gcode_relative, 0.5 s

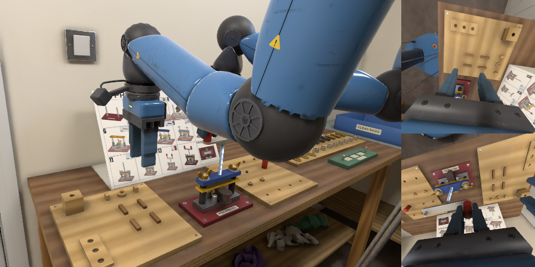R 465 53 1023, 28 0 -96, 5 100 1, 22. L 480 214 985, 0 0 -100, 100 -3 0, 47. Base. Camera 1 450 1204, 74 -60 -30, -61 -79 7

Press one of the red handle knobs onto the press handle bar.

T1 G91 G1 X0.1 Y-0.1 Z13.9 A-0.3 B0.1 C-0.1 S0.0
